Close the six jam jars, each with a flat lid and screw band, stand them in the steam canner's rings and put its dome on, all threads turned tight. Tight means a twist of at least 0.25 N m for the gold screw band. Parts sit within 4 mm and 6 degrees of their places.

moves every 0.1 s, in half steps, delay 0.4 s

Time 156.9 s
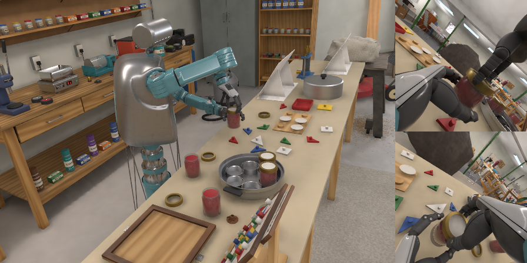C526 R532661638500600499557499418065t515508624i524588626m506588625e521585594 L532676639507509401400499493081t515501625i524406625m506405626e449665730

R500496500502406501500
R500496500502406501500e484494411
R501498498500406500500
R501496498500406500500e478518398
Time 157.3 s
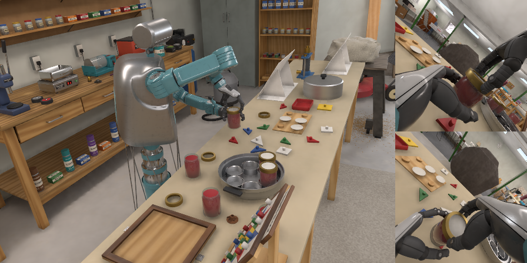C526 R532661638501600499592499461065t515508624i524588626m506588625e520581584 L532676639507509401400499493081t515501625i524406625m506405626e449665730

R503496499502406501500
R502498501501408503500e477528421
R504496501502422501500e483528448
R502496501502442501500
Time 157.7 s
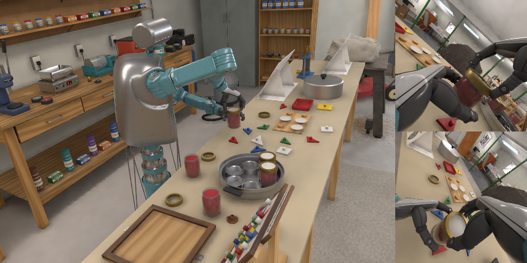C526 R532661638501600500596499529065t515508624i524588626m506588625e518580566 L532676639507509401400500493081t515501625i524406625m506405626e449664730

R504494501502468501500
hold
R500498500
Lt500499500i500502500m500502500
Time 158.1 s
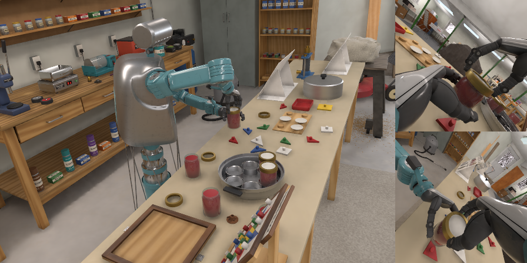C526 R532661638500600500560500580065t515508624i524588626m506588626e513586550 L532676639507509401400499493081t515501625i524406625m506405626e449665730

Lt500496500i500505500m500504500
hold
Lt500496500i500505500m500504500
Lt500496500i500505500m500505500
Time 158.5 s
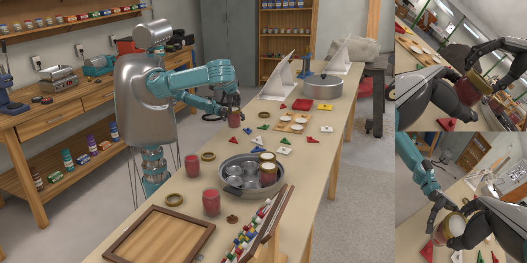C526 R532661638500600500548500588065t515508624i524588626m506588625e513585549 L532676639507509401400499493081t515501625i524406625m506405626e449665730

Li500505500
Rt503536493i498481499m501482497 Lt500496500i500499500m500505500
Lt500496500m500505500
Lt500497500i500503500m500502499
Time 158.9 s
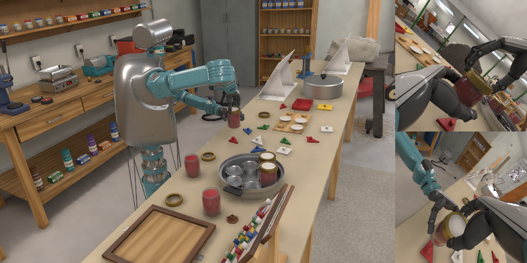C526 R532661638500600500548500588065t515508624i524588626m506588625e513585549 L532676639507509401400499493072t515497625i524410625m506409626e449665730

Lt501484499i499510500m500508498
Lt502471496i499517499m500514497
Lt502466495i499518499m500517497
Lt502465493i499519498m500519496
Li498520498
hold
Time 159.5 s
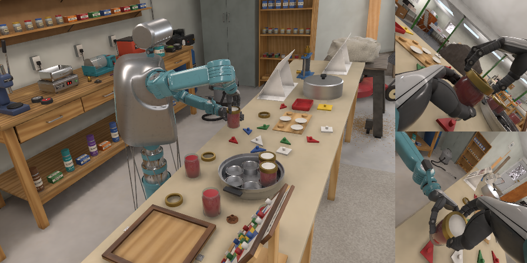C526 R532661638500600500548500588066t515508624i524588626m507588626e513585549 L532676639507509401400499493063t515492625i524414625m506414625e449665730

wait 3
R498498499500522500500
R498500499500548500500
R498498499500572500500 L500500500
R499498502501586498500
R499498502501594498500
R499498502500596500500e530500589
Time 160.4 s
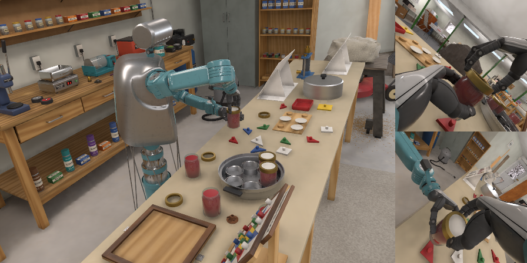C526 R532661638500600500557500582066t515508624i524589626m507588626e513587550 L532676639507509401400499493062t515492624i524414625m506414625e449665730

R499498502500598500500
R499498502498598499500e522502602
R499498502498596499500
R500498500498596499500e509514589
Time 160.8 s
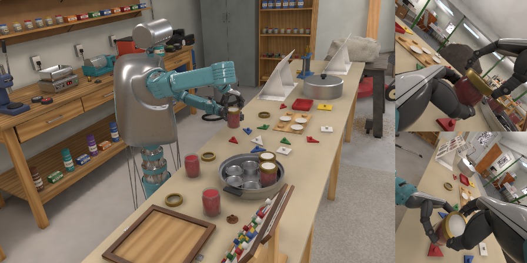C526 R532661638500600501594499534066t515508624i524588626m507588626e519589562 L532676639507509401400500493062t514492624i524414625m506414625e449665730

R498498499498596499500e501494582
R498498499498594499500e493470582 Lt504465494i499519498e499500502
R499498502499576497500e489470566
R500498500499552497500e489476547
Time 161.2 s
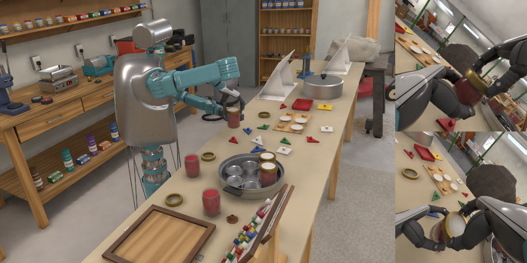C526 R532661638500600501597500474066t515508624i524588626m507588626e522590577 L532676639507509401400500493062t514492624i524414625m506414625e449665730

R503496499498528499500
Rt504536493m499482497
hold
hold
